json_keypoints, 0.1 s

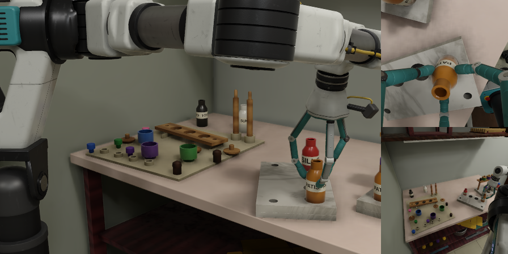R 130 -615 81, 18 8 -98, -60 80 -4, 36, tips 0 -24 199, 21 12 199, -22 12 200. Base. Camera -902 -482 467, 96 12 -26, 12 -99 -3
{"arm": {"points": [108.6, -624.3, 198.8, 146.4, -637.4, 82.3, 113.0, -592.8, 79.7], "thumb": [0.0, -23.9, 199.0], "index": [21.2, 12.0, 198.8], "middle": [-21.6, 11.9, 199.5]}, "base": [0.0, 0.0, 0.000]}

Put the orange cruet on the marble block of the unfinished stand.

{"arm": {"points": [108.8, -624.2, 188.6, 142.1, -631.5, 71.7, 117.6, -598.7, 69.9], "thumb": [0.0, -12.8, 196.6], "index": [5.9, 2.4, 193.7], "middle": [-6.3, 2.4, 194.6]}}
